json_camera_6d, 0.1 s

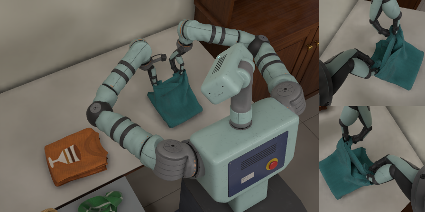R 86 -140 1598, 28 88 38, -71 -8 70, 1, tips 14 35 102, 18 47 104, 3 49 104. L -16 -89 1560, 28 88 38, 7 37 -93, 0, tips 13 -35 103, 18 -46 104, 3 -46 103. Base. Camera 1331, 1 -60 -80
{"right": {"position": [0.086, -0.140, 1.598], "rotation": [-0.643, 0.464, -0.609, -0.714, -0.075, 0.696], "gripper": 0.001, "thumb": [0.014, 0.035, 0.102], "index": [0.018, 0.047, 0.104], "middle": [0.003, 0.049, 0.104]}, "left": {"position": [-0.016, -0.089, 1.560], "rotation": [0.959, -0.281, -0.045, 0.066, 0.373, -0.925], "gripper": 0.000, "thumb": [0.013, -0.035, 0.103], "index": [0.018, -0.046, 0.104], "middle": [0.003, -0.046, 0.103]}, "base": [0.000, 0.000, 0.000]}

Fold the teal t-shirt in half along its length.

{"right": {"position": [0.080, -0.137, 1.622], "rotation": [-0.644, 0.455, -0.615, -0.711, -0.060, 0.701], "gripper": 0.000, "thumb": [0.015, 0.045, 0.098], "index": [0.017, 0.040, 0.101], "middle": [0.003, 0.047, 0.103]}, "left": {"position": [-0.022, -0.086, 1.583], "rotation": [0.957, -0.286, -0.044, 0.064, 0.356, -0.932], "gripper": 0.000, "thumb": [0.014, -0.045, 0.098], "index": [0.017, -0.040, 0.102], "middle": [0.003, -0.044, 0.103]}, "base": [0.000, 0.000, 0.000]}
